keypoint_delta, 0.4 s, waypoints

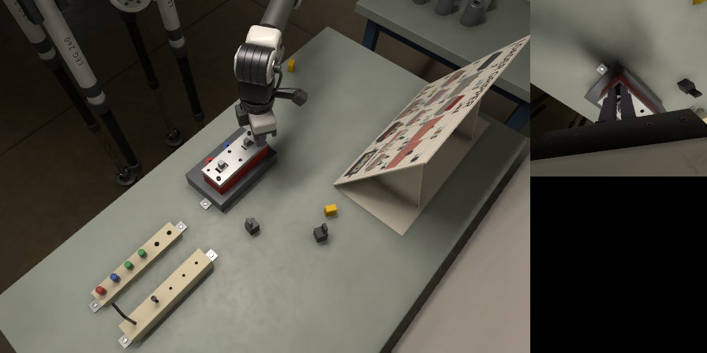R -25 722 518, 0 100 0, 27 0 -96, 8. Base. Camera 823, -1 87 50, 100 2 0

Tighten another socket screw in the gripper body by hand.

R499500499520500492481500514 B500500500
